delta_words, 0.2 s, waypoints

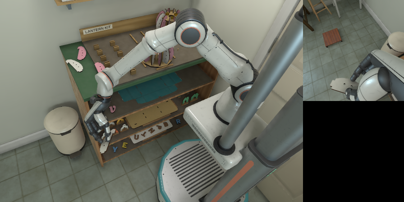R -168 888 519, 39 72 -58, -82 56 14, 11, tips 21 45 176, 22 89 177, 9 64 89, -15 61 80, -31 59 72. Base. Camera 1699, 5 75 65, 100 -7 0

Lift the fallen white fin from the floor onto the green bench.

R left 1 up 41 away 10 tipnear 1 cw 14 tipright 2 close 11t501508498i501492498m500500501r501500501l500500501
